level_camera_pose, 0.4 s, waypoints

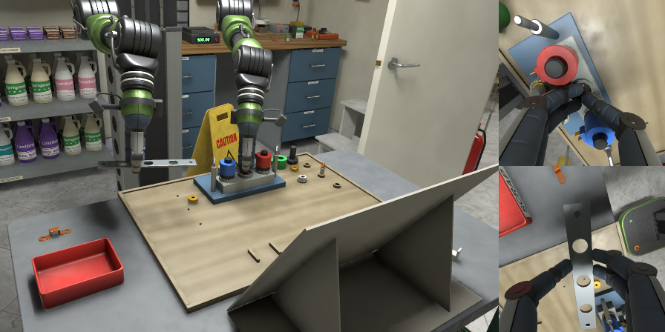R -202 385 744, -9 100 3, -26 -6 96, 22, tips 0 -20 144, 12 20 146, -12 19 147. L 23 443 881, 0 100 0, -1 0 -100, 0, tips 0 8 145, 12 -7 147, -12 -7 147. Base. Camera 523, 3 45 89, 100 -7 0
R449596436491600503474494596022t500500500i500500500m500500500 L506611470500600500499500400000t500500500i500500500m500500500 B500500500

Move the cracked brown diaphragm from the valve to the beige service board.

R449596436491600503474494596007t500522490i500483494m500480492 L500593470500600500488500401000t500493497i500507497m500506497
